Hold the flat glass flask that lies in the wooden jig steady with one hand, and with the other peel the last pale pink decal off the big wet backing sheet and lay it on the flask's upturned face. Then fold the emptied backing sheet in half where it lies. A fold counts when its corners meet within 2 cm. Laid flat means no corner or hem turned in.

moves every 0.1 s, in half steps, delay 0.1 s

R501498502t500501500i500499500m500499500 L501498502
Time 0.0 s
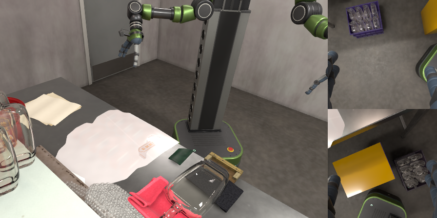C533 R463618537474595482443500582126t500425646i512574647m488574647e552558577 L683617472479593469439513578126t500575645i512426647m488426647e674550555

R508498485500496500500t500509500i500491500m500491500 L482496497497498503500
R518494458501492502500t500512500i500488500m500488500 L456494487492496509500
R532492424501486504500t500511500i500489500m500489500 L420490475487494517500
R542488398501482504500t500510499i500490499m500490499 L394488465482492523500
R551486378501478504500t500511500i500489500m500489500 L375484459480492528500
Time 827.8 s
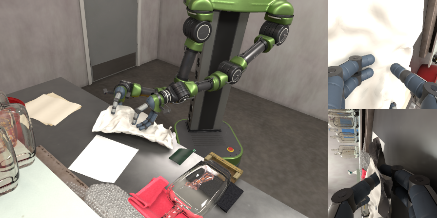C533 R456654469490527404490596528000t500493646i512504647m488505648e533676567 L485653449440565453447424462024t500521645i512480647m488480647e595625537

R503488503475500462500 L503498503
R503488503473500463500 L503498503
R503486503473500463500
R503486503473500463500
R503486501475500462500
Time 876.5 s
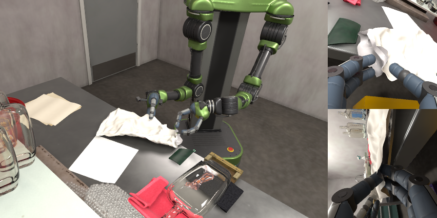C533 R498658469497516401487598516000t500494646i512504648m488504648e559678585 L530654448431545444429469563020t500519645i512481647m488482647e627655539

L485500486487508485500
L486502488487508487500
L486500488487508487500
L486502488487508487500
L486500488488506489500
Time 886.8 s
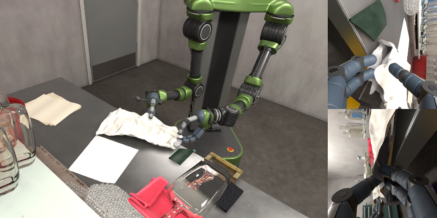C533 R497658469497516401487598516000t500494646i512504647m488503648e559678585 L532655438424544452451413498018t500518645i512483647m488483647e628656539

L518494511496500499500
L513496521491500497500
L507500529488502495500
L504500532485502494500
L502502533485502494500
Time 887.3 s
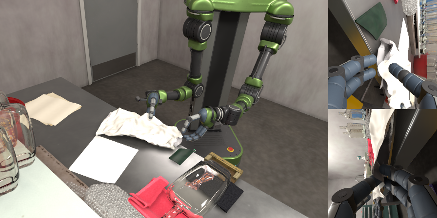C533 R497658469497516401487598516000t500494646i512504647m488503648e559678585 L535655441424543450450414502018t500518645i512483647m488483647e630658541

L502500533485500494500
L502502533485500494500
L504500532485500494500
L504500524
L502498514493502498500
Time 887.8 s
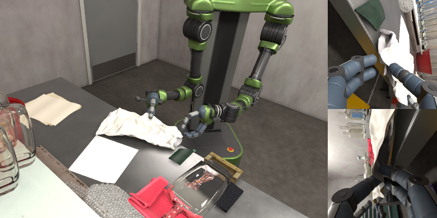C533 R497658469497516401487598516000t500494646i512504647m488503648e559678585 L535656447426541446446416510018t500518645i512483647m488483647e632662546

hold
hold
hold
hold
L501496502491506490500
L499494503482512483500
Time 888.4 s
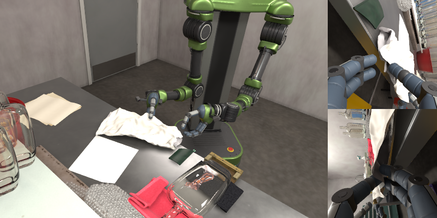C533 R497658469497516401487598516000t500494646i512504647m488503648e559678585 L535656448426540446446417513018t500518645i512483647m488483647e632663547

L499490503475516475500
L497488503472520473500
L497488503472520471500
L497488505472520471500
L497488505472520471500
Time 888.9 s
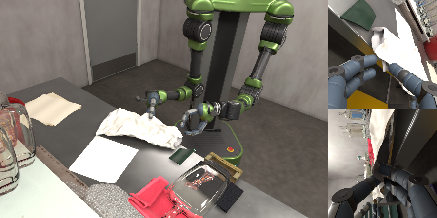C533 R497658469497516401487598516000t500494646i512504647m488503648e559678585 L535654448427544447435431533018t500518645i512483647m488483647e631661544

L497488505472520471500
L499490503472520471500
L499488503472520471500
L499488503472520471500
L497488503474520473500
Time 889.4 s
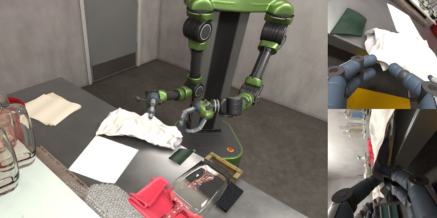C533 R497658469497516401487598516000t500494646i512504647m488503648e559678585 L534653449429547448430454554018t500518645i512483647m488483647e629657540

L499490503481514481500
L499494503490508489500
hold
hold
hold
